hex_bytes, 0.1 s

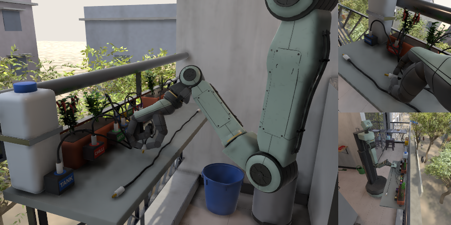R -74 339 748, -10 93 -35, -99 -6 12, 0, tips 22 42 128, 25 68 131, 8 54 76, -14 52 68. Base. Camera 371, 0 28 96, 100 0 0

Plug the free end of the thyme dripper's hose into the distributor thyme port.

7F281A7617F675776DFF7800800800800800800800800800800800800800800800
